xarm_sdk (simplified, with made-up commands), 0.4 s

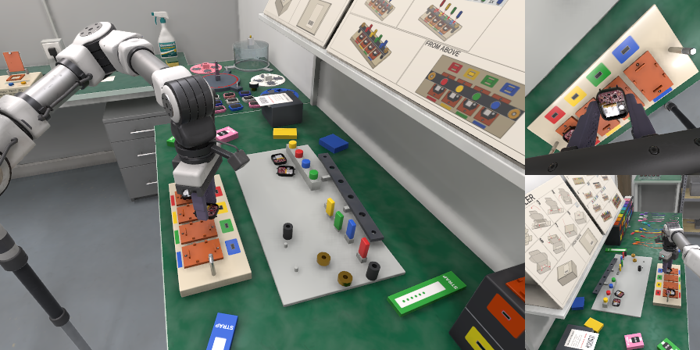R 628 -86 87, 1 0 -100, -49 -87 0, 37. Base. Camera 601 -566 506, 23 77 -59, 95 -30 -2
arm.set_servo_cartesian([628.2, -85.5, 86.9, -179.7, -0.3, -29.6])
arm.set_gripper_position(282)
base.move(0.0, 0.0, 0.0)

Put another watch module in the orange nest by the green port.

arm.set_servo_cartesian([604.9, -83.8, 72.2, -179.9, -0.1, -3.1])
arm.set_gripper_position(251)
